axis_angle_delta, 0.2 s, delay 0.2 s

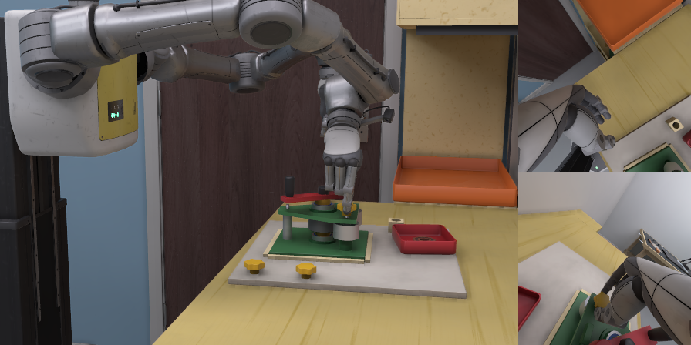R 598 -66 111, 0 -2 -100, -3 -100 2, 15, tips 15 28 134, 17 70 135, 7 48 68, -11 46 60. L 548 289 188, 0 -71 -71, 0 -71 71, 30, tips 15 -27 135, 26 -74 136, 7 -74 135, -11 -43 71. Base. Camera 675 -1395 411, -18 97 -18, 98 18 0

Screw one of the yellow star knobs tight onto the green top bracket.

right position: -0.2 0.0 0.0; rotation: 0.01 0.00 -1.00 52.9; gripper: 0.0; thumb: 0.2 1.7 -0.4; index: 0.2 -1.7 -0.6; middle: 0.0 0.0 0.0; ring: 0.0 0.0 0.0
left position: 0.0 0.0 0.0; thumb: 0.0 0.0 0.0; index: 0.0 0.0 0.0; middle: 0.0 0.0 0.0; ring: 0.0 -0.1 -0.1
base: 0.0 0.0 0.0
